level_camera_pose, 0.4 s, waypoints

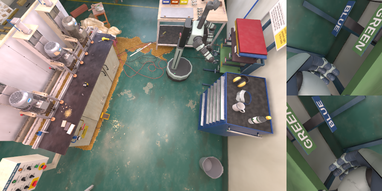R 1135 1678 1228, 99 -10 -7, 10 99 -1, 38, tips 13 14 105, 18 65 105, 3 65 105, -10 65 102. L 1176 1676 1400, 91 -9 -40, -10 -100 0, 39, tips 12 -14 104, 17 -65 105, 4 -65 105, -10 -66 102. Base. Camera 2327, -6 93 36, 100 6 0
R784919557599490493510599499038t500500500i500500500m500500500r500500500 L794919600591491460490400500039t500500500i500500500m500500500r500500500 B500500500

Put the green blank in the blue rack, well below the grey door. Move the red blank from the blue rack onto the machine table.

R783919557599488494512599498038t499500500i499500500 L793918600592492461491400500039m499500500 B425524500
